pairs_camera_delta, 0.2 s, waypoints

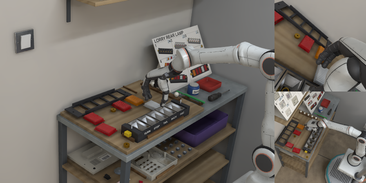R 84 37 1891, -5 87 49, -71 -38 59, 65, tips 21 23 176, 34 109 178, 9 110 178, -14 57 93, -30 55 84. Camera 969, 7 -89 -45

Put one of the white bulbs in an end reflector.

position x=-4 y=-13 z=+28 rotation rx=+2.3 ry=+1.4 rz=-0.1 grip=-19 thumb thumb_x=+0 thumb_y=+9 thumb_z=+0 index index_x=+0 index_y=-12 index_z=+0 middle middle_x=+0 middle_y=-12 middle_z=+0 ring ring_x=+0 ring_y=+0 ring_z=+0 little little_x=+1 little_y=+0 little_z=-1
